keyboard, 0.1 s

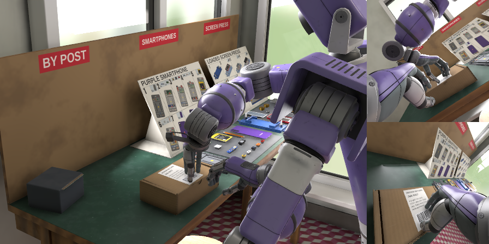R 30 584 1165, -1 100 0, -6 0 100, 33, tips 15 23 124, 21 71 125, 4 71 125, -13 72 121. L 114 562 1058, -51 79 34, 65 62 -44, 24, tips 15 -27 125, 21 -66 125, 4 -66 126, -12 -67 121. Base. Camera 662, 1 34 94, 100 -2 0

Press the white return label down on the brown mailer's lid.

R> r7
